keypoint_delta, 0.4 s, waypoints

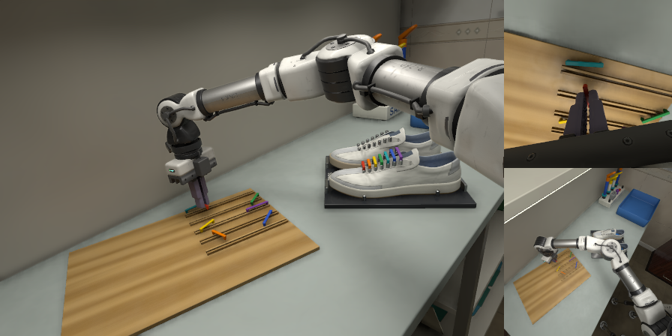R -173 366 666, 5 100 -4, 59 0 81, 5. Base. Camera 1212, -6 40 91, 99 14 0

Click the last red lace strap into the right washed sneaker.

R546427518500500506498500494 B500500500
